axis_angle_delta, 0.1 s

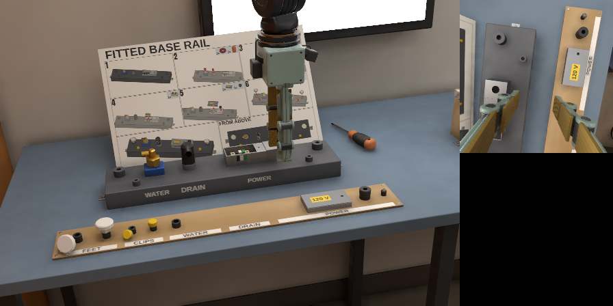R 333 -720 123, 1 -2 -100, 0 100 -2, 70. Base. Camera 604 395 677, -12 -89 -45, -98 17 -6

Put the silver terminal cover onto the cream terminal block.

position: -4.1 4.9 -0.4; rotation: 0.84 0.54 0.05 1.5
base: 0.0 0.0 0.0
